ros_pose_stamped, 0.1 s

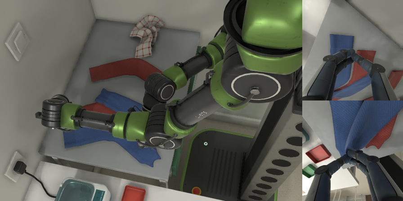R 337 172 211, -1 12 -99, -35 -93 -11, 0, tips 0 -16 144, 12 -3 145, -12 -2 145. L 650 167 212, 7 -5 -100, 48 -87 8, 0, tips 0 6 144, 12 -3 146, -12 -3 146. Base. Camera 139 614 1277, 19 -48 -85, -96 -26 -7
right_pose: {position: {x: 0.3368, y: 0.1723, z: 0.2112}, orientation: {x: -0.982, y: 0.177, z: 0.016, w: 0.057}}
right_gripper: {position: 0.0000}
right_thumb: {thumb_x: 0.0000, thumb_y: -0.0156, thumb_z: 0.1437}
right_index: {index_x: 0.0115, index_y: -0.0030, index_z: 0.1446}
right_middle: {middle_x: -0.0115, middle_y: -0.0021, middle_z: 0.1450}
left_pose: {position: {x: 0.6502, y: 0.1667, z: 0.2116}, orientation: {x: 0.967, y: 0.251, z: 0.026, w: 0.034}}
left_gripper: {position: 0.0000}
left_thumb: {thumb_x: 0.0000, thumb_y: 0.0063, thumb_z: 0.1441}
left_index: {index_x: 0.0115, index_y: -0.0027, index_z: 0.1457}
left_middle: {middle_x: -0.0115, middle_y: -0.0026, middle_z: 0.1456}
base: {forward: 0.0000, left: 0.0000, turn_left: 0.000}

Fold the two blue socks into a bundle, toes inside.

right_pose: {position: {x: 0.3362, y: 0.1954, z: 0.1775}, orientation: {x: -0.989, y: 0.147, z: 0.003, w: 0.022}}
right_thumb: {thumb_x: 0.0000, thumb_y: -0.0043, thumb_z: 0.1394}
right_index: {index_x: 0.0115, index_y: -0.0103, index_z: 0.1410}
right_middle: {middle_x: -0.0115, middle_y: -0.0104, middle_z: 0.1404}
left_pose: {position: {x: 0.6512, y: 0.1879, z: 0.1784}, orientation: {x: 0.976, y: 0.217, z: 0.008, w: 0.013}}
left_thumb: {thumb_x: 0.0000, thumb_y: 0.0053, thumb_z: 0.1441}
left_index: {index_x: 0.0115, index_y: -0.0030, index_z: 0.1456}
left_middle: {middle_x: -0.0115, middle_y: -0.0019, middle_z: 0.1452}
base: {forward: 0.0001, left: 0.0000, turn_left: 0.000}
